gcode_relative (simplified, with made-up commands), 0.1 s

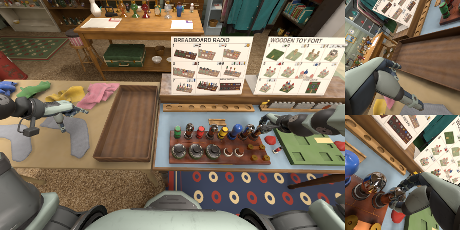R 445 -407 876, -1 0 -100, 97 -26 -1, 31, tips 14 17 105, 20 61 106, 5 59 105, -8 36 46. L 402 387 975, 0 0 -100, -86 50 0, 61, tips 12 11 103, 13 -89 104, 5 -36 62, -9 -34 55. Base. Camera 127 12 1396, 59 0 -81, 2 -100 1

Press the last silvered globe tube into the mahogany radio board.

T1 G91 G1 X0.0 Y0.1 Z-0.9 A0.0 B0.0 C0.0 S17.5
T1 M100 (thumb) 0.0 -8.2 0.0
T1 M100 (index) 0.9 5.1 1.0
T1 M100 (middle) -1.0 4.0 1.0
T2 G91 G1 X-0.3 Y0.3 Z0.0 A0.0 B0.0 C0.0 S61.3
